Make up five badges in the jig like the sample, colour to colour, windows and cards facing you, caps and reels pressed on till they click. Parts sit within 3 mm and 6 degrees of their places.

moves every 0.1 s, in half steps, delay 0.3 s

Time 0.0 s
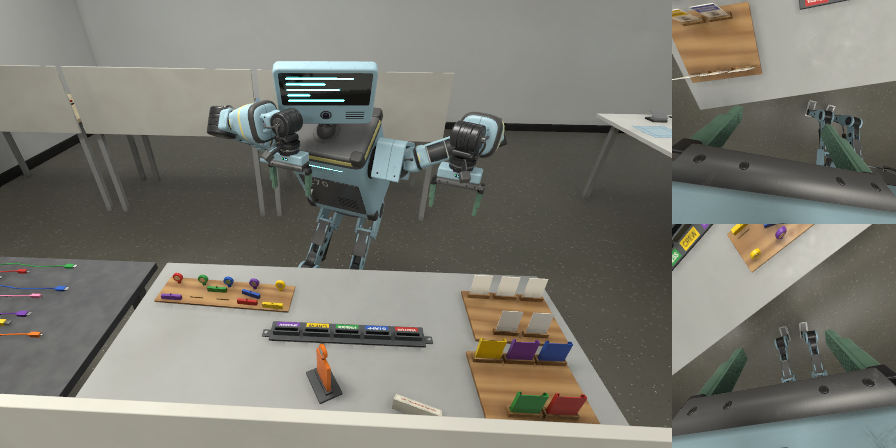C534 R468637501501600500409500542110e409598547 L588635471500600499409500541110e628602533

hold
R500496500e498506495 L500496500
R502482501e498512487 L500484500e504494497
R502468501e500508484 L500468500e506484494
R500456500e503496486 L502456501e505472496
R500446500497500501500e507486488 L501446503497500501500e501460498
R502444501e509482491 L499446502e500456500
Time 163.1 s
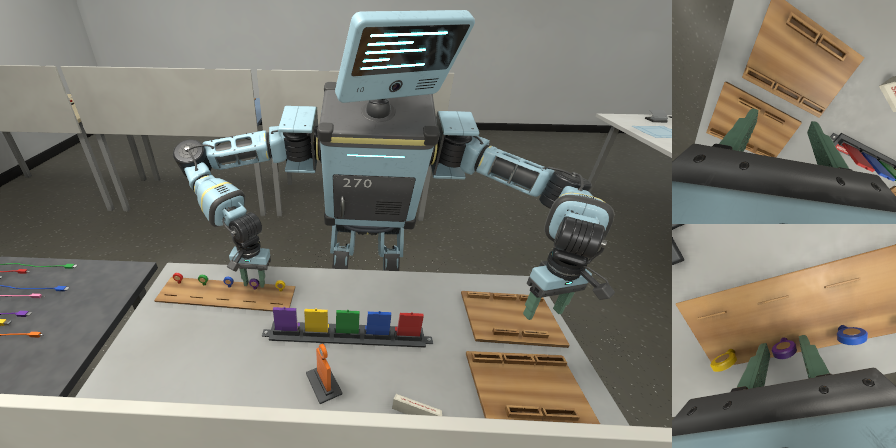C534 R439700461500600500401500511042e391616513 L626660395500600500403500477070e658616464

R500488500
R501470498
R511452483
R530440459500498500500e510488457
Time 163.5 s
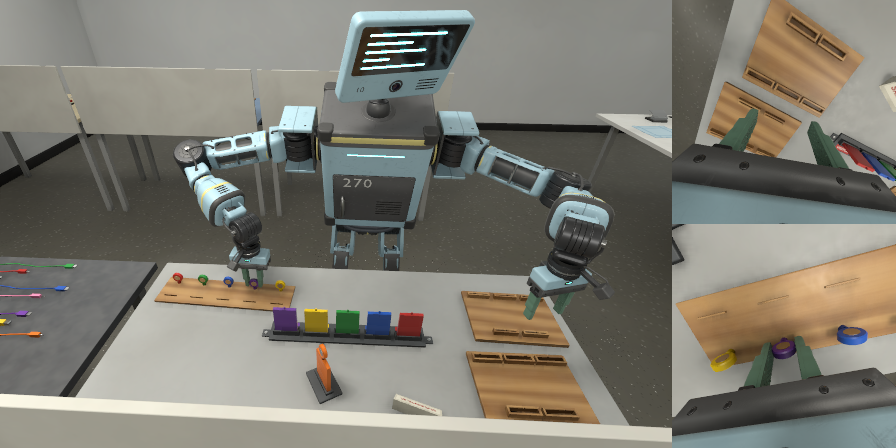C534 R439700461500600500401500511030e391616513 L626660395500600500403500477070e658616464

R545438436502496501500e517488427
R554446420e526492412
R558454416500498500500e536494406
R558458416500496500500
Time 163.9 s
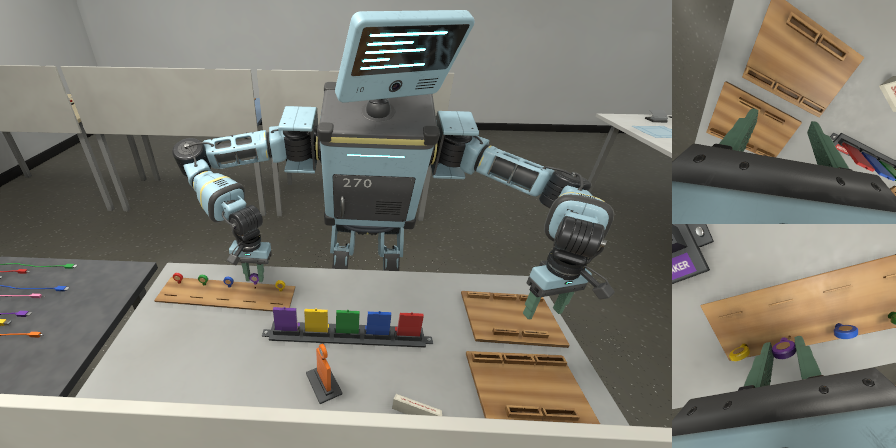C534 R442690457500600500401500510030e391614510 L626659395500600500403500477070e658616464

R555460421
R552464426498498499500
R545470436498498499500
R538472443
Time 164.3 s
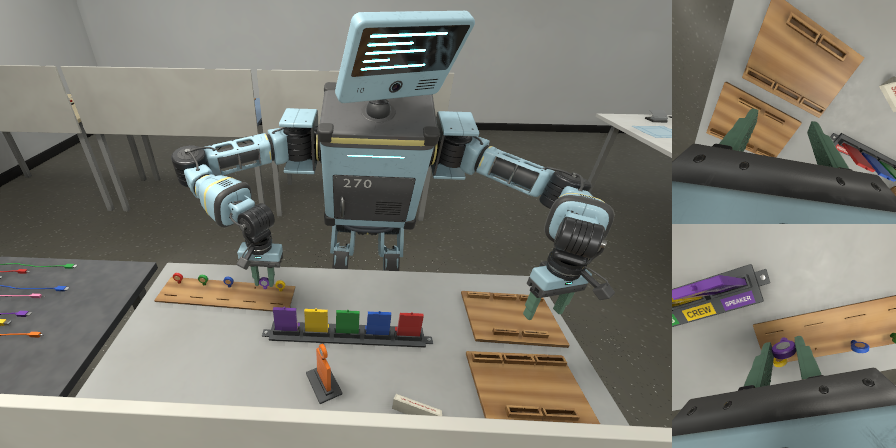C534 R453680439499600501400499508030e399613490 L626660395500600500403500477070e658616464

R532478454500498500500
R528486463
R520494472e522492478
R513500480
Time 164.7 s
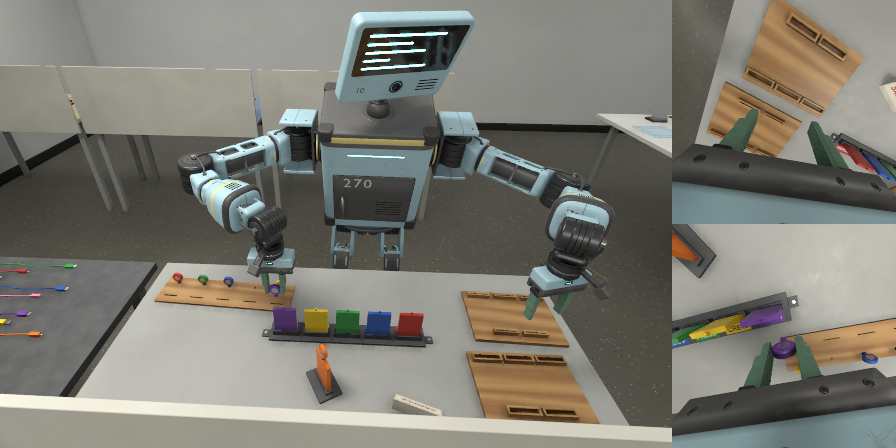C534 R463673424500600500400500506030e408611476 L626660395500600500403500477070e658616464

R508504486
R505508491
R503506495498498499500
R503504499
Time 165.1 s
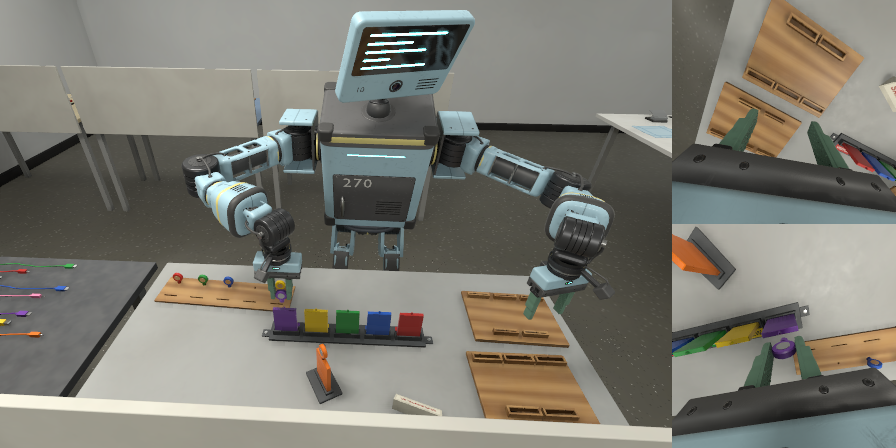C534 R468671418500600500400500506030e413610471 L626659395500600500403500477070e658616464

hold
R500502500
hold
hold
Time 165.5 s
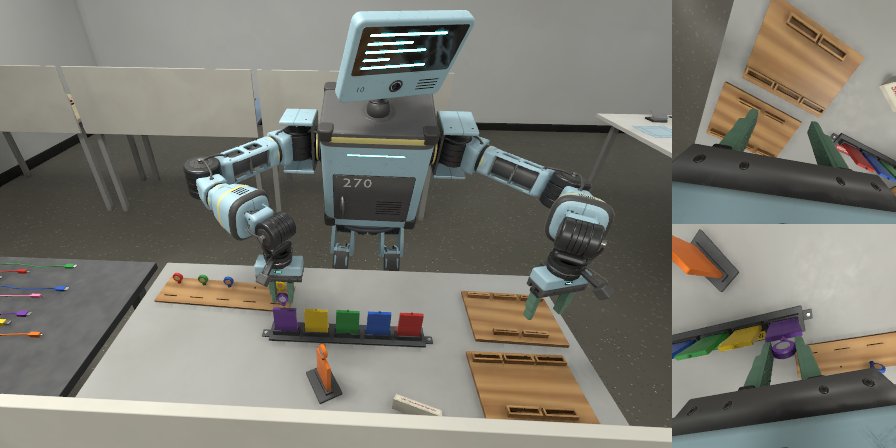C534 R469672416500600500400500505030e414611470 L626660395500600500403500477070e658616464

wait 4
R499502502
hold
R500500500
hold
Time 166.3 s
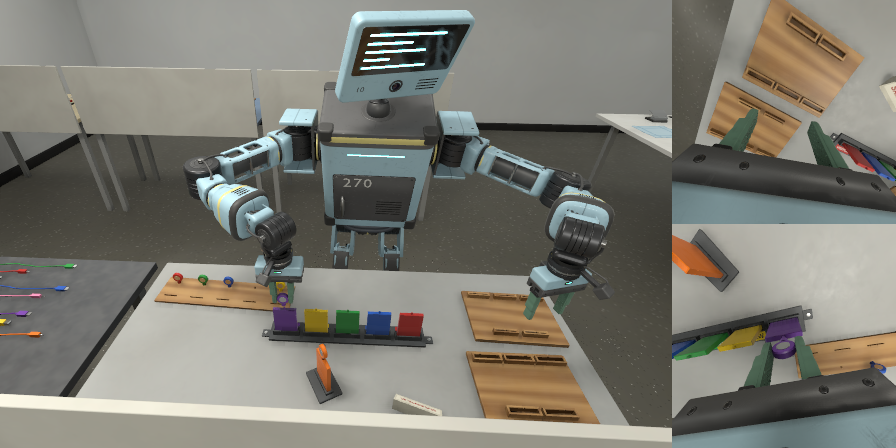C534 R469672416500600500400500505030e414611470 L626660395500600500403500477070e658616464

hold
R502504501500502500500
R502510501
R502516501
R500518500
R500522500
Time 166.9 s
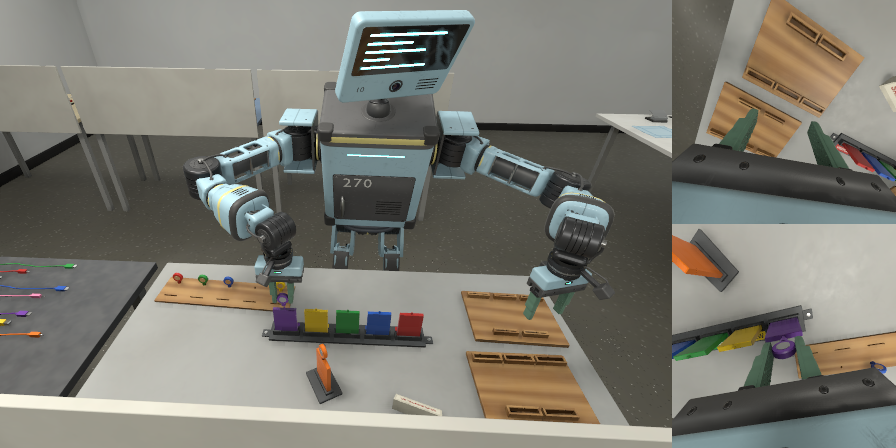C534 R469673417500600500400500505030e414611470 L626660395500600500403500477070e658616464

R500526500
R501530503
R501538503
hold
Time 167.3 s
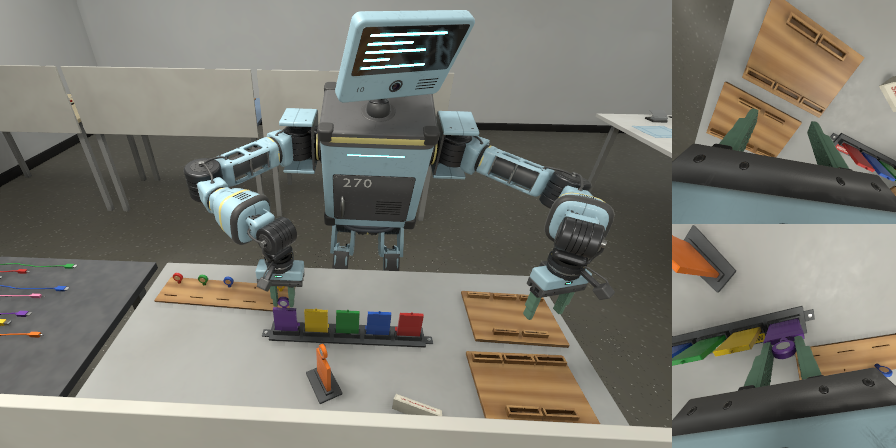C534 R469676417500600500400500506030e414612470 L626659395500600500403500477070e658616464

R501534503
R498518503
R498502503
R498498503
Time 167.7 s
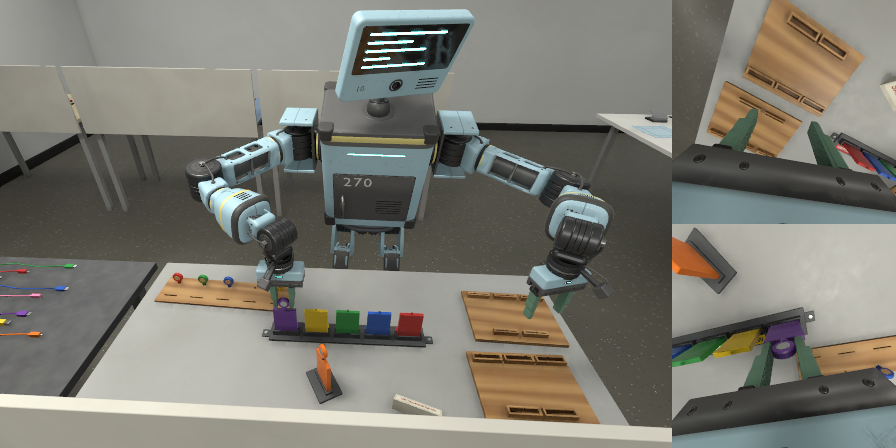C534 R469677416500600498400500506031e415613470 L626660395500600500403500477070e658616464

hold
hold
hold
R502500501502500501511
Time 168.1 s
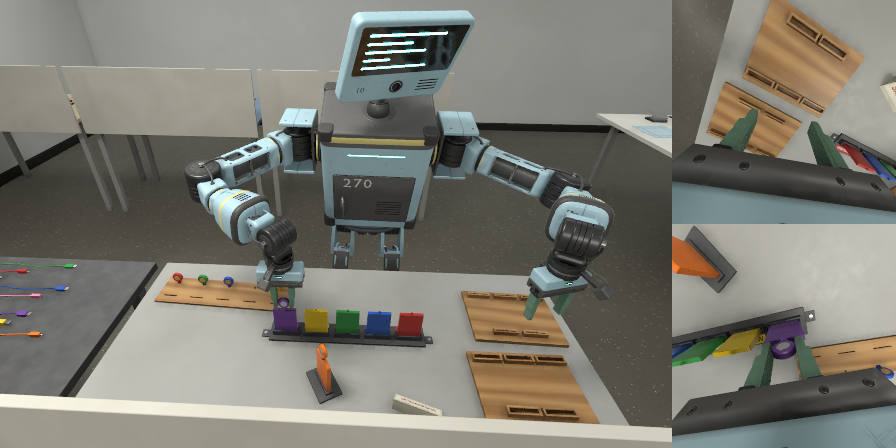C534 R469677416501600499400501506030e414613470 L626660395500600500403500477070e658616464

hold
R500500500
hold
R500496500
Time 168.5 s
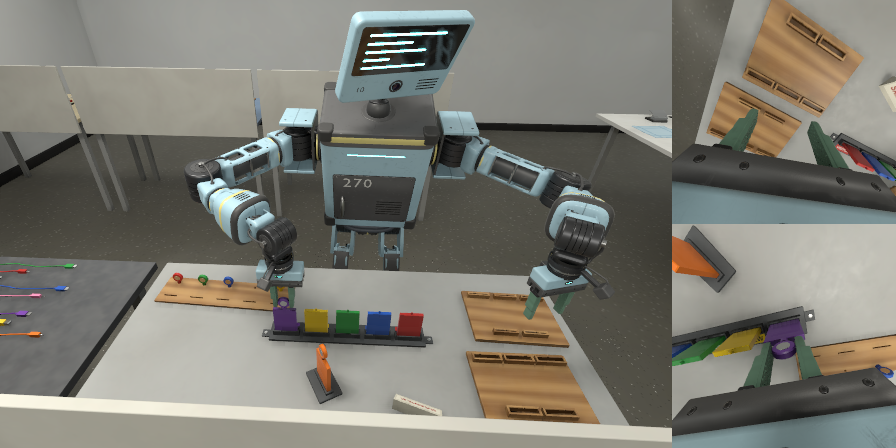C534 R469676417500600499400500506037e414613470 L626659395500600500403500477070e658616464

R500478500
R500458500e497476501
R496444503e493468505
R487444511
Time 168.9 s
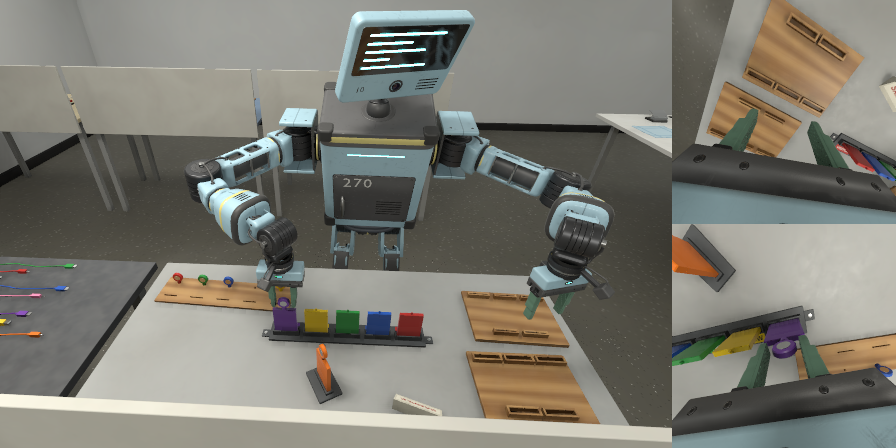C534 R469676417500600500400500506041e415613470 L626659395500600500403500477070e658616464

R466466529500502500500
R443496549
R428522563
R423536569500502500500
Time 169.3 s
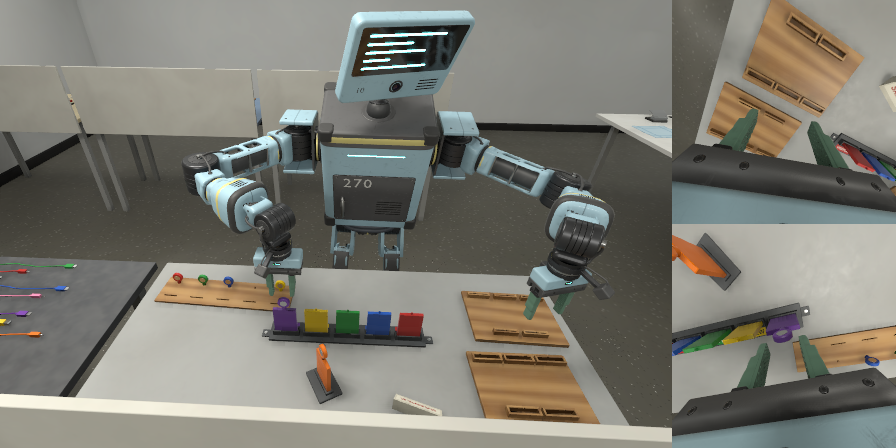C534 R468665418500600500400500506041e413607471 L626660395500600500403500477070e658616464

R420542570
R422542571
R423542569502502501500
R424542567
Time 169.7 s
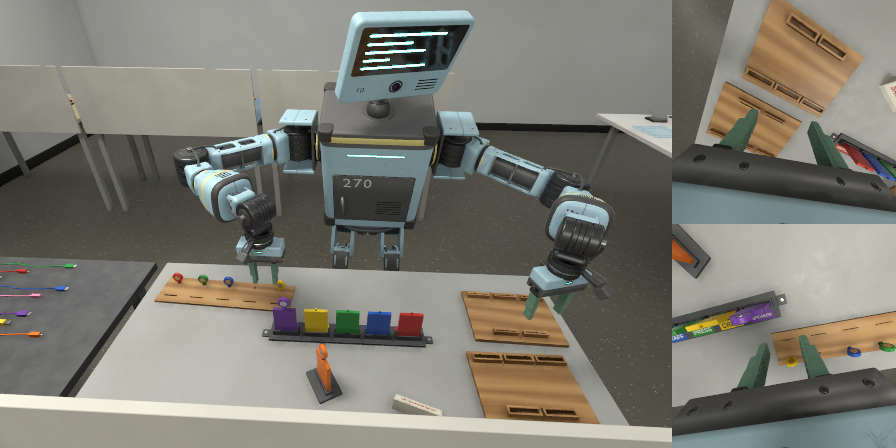C534 R454668430500600499400500507041e401609486 L626659395500600500403500477070e658616464

R425538566
R429536561500502500500
R438534555
R445532550
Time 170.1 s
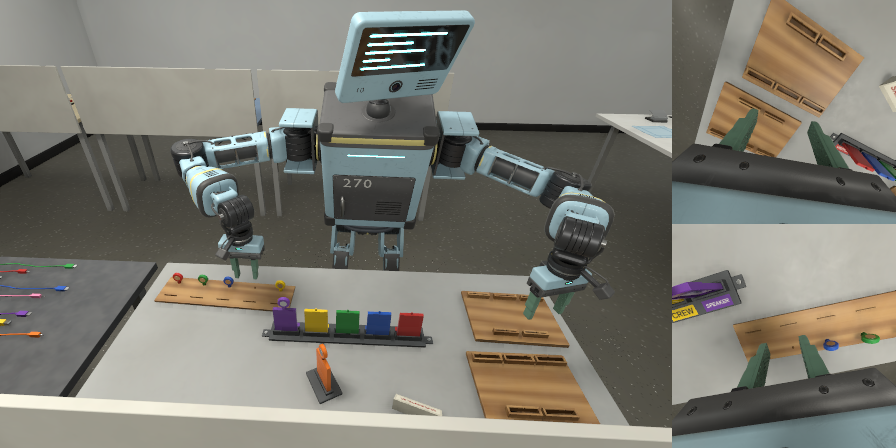C534 R437677446500600500400500508041e392612506 L626660395500600500403500477070e658616464

R455530539
R466528529500502500500
R479524518
R488518509
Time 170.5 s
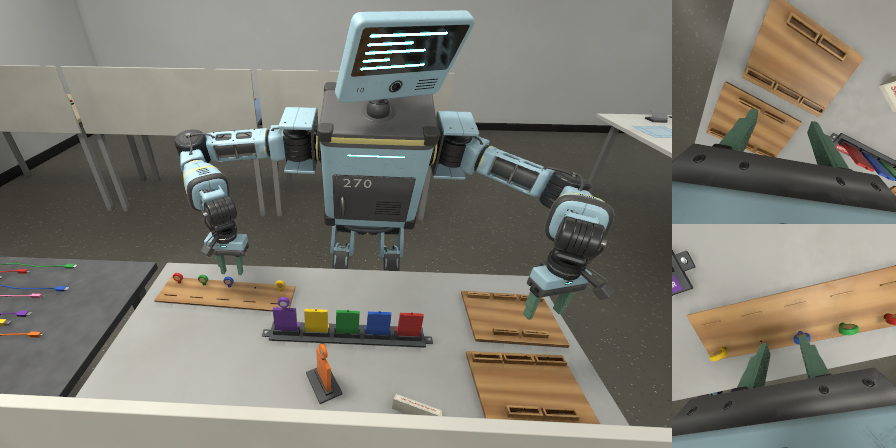C534 R423685458500600500400500509041e389611524 L626660395500600500403500477070e658616464

R495512504
R499508502
R500504500
hold
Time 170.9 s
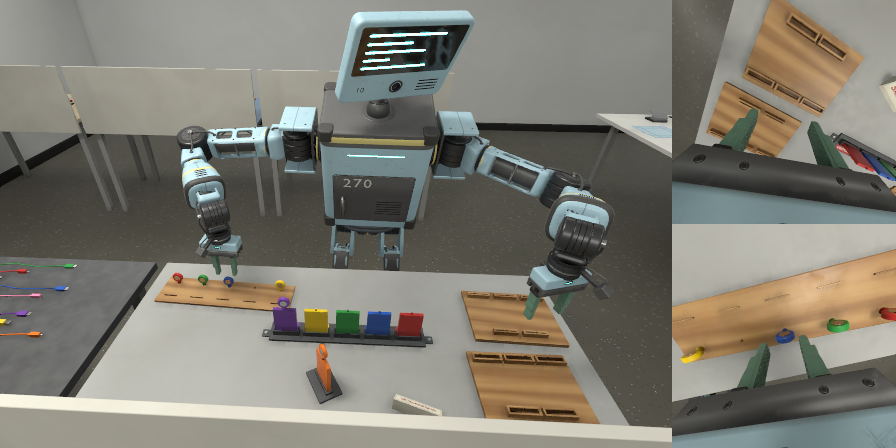C534 R418690463500600500400500510041e389610529 L626660395500600500403500477070e658616464

hold
R500514500
R500528500502500501500
R500536500
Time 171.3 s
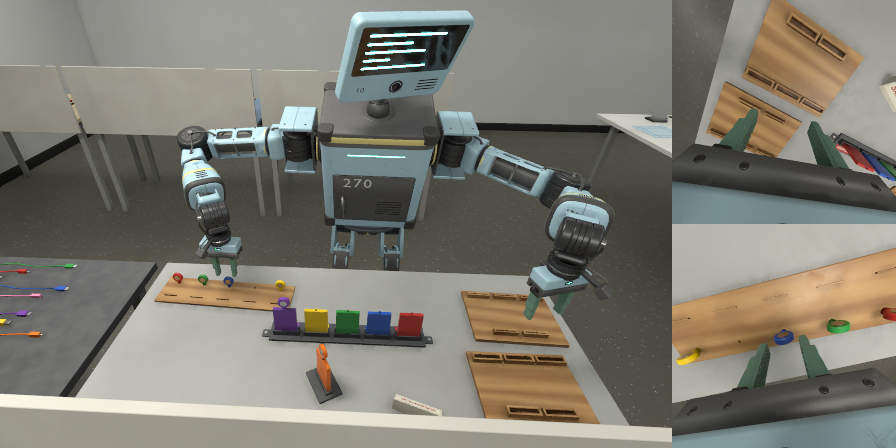C534 R418691463500600500401500510041e389611529 L626660395500600500403500477070e658616464

R500536500
R500528500
R500516500
R500506500
